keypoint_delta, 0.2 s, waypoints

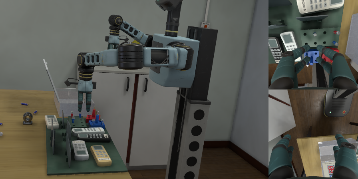R -109 254 1915, 0 100 0, 19 0 -98, 112, tips 19 -66 131, 19 66 131, -19 66 131, -19 -66 131. L -187 427 1369, 1 100 0, -19 0 98, 16, tips 19 16 131, 19 -16 131, -19 -16 131, -19 17 130. Base. Camera 525, 2 23 97, 99 -10 0

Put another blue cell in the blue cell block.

R500500500501500499501500499t500500500i500500500r500500500 L475520500498501496497501505t500500500i500500500m500500500r500500500
